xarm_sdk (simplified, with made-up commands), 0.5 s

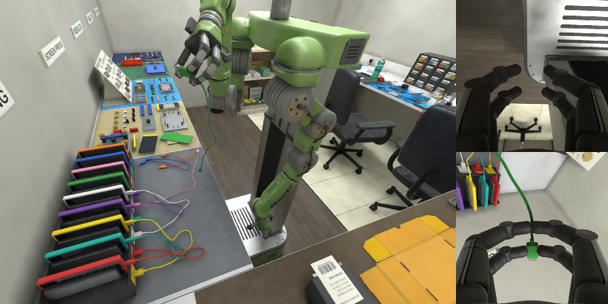R 366 210 1326, 47 68 -56, -44 73 52, 0, tips 19 -7 130, 18 5 130, -18 14 130, -18 -14 130. L 19 199 463, -26 0 -96, 0 -100 0, 30, tips 18 23 147, 18 -23 147, -18 -23 147, -18 23 147. Base. Camera 457 675 1495, -29 -72 -63, -94 35 4
right.set_servo_cartesian([366.1, 209.5, 1326.4, 137.0, 40.4, -179.9])
right.set_gripper_position(0)
right.move_thumb(18.6, -6.5, 130.4)
right.move_index(18.4, 5.5, 130.4)
right.move_middle(-18.4, 13.9, 130.1)
right.move_ring(-18.4, -13.9, 129.5)
left.set_servo_cartesian([18.6, 198.5, 462.9, 180.0, 15.4, 0.1])
left.set_gripper_position(203)
left.move_thumb(18.4, 23.2, 146.7)
left.move_index(18.4, -22.8, 146.8)
left.move_middle(-18.4, -22.8, 146.8)
left.move_ring(-18.4, 23.0, 146.6)
base.move(0.0, 0.0, 0.0)

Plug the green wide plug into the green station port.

right.set_servo_cartesian([383.3, 198.9, 1217.3, 153.2, 35.5, -180.3])
right.move_thumb(18.6, 10.4, 116.1)
right.move_index(18.4, -20.3, 108.2)
right.move_middle(-18.4, -12.2, 110.9)
right.move_ring(-18.4, 11.8, 111.2)
left.set_servo_cartesian([17.8, 198.0, 462.2, 180.0, 15.5, 0.1])
left.set_gripper_position(204)
left.move_thumb(18.4, 23.3, 146.0)
left.move_index(18.4, -23.1, 146.9)
left.move_middle(-18.4, -23.1, 146.9)
left.move_ring(-18.4, 22.9, 147.1)
base.move(0.1, 0.0, 0.0)
